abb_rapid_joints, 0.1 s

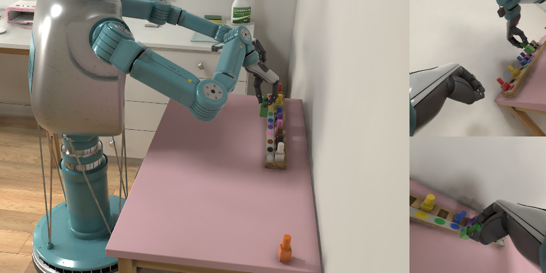R joints 69 36 -51 105 26 -115 85, 579 -264 867, 0 0 -100, 69 -73 0, 9, tips 15 34 124, 21 60 125, 4 55 125. L joints 87 23 -95 47 7 39 71, 709 47 863, 31 -64 -71, -31 64 -71, 0, tips 14 -43 124, 21 -53 125, 4 -49 125. Torso joints 199. Base. Camera -112 -1529 1560, 31 81 -51, 94 -34 3
T_ROB_R: MoveAbsJ [69.0,35.5,-50.6,105.2,25.9,-115.0,85.0], vmax, fine, tool0;
T_ROB_R: g_MoveTo 8.7;
T_ROB_R: Set_thumb [14.8,33.8,124.3];
T_ROB_R: Set_index [21.1,60.1,125.4];
T_ROB_R: Set_middle [3.7,54.8,124.9];
T_ROB_L: MoveAbsJ [87.4,22.8,-95.1,47.0,6.6,39.0,71.2], vmax, fine, tool0;
T_ROB_L: g_MoveTo 0.0;
T_ROB_L: Set_thumb [14.1,-42.9,123.6];
T_ROB_L: Set_index [21.1,-52.7,125.0];
T_ROB_L: Set_middle [4.0,-49.5,125.0];
Set_torso [199.3];
Set_base [0.0,0.0,0.0];

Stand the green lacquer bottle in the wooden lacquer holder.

T_ROB_R: MoveAbsJ [71.3,30.1,-52.7,99.7,23.8,-114.0,84.0], vmax, fine, tool0;
T_ROB_R: g_MoveTo 0.0;
T_ROB_R: Set_thumb [15.8,44.8,120.8];
T_ROB_R: Set_index [20.1,49.6,121.4];
T_ROB_R: Set_middle [4.0,53.0,124.0];
T_ROB_L: MoveAbsJ [87.4,22.9,-95.1,47.1,6.6,39.0,71.2], vmax, fine, tool0;
T_ROB_L: Set_thumb [13.2,-45.1,122.7];
T_ROB_L: Set_index [20.6,-50.9,124.3];
T_ROB_L: Set_middle [4.2,-48.8,125.2];
Set_base [-0.1,-0.1,0.0];
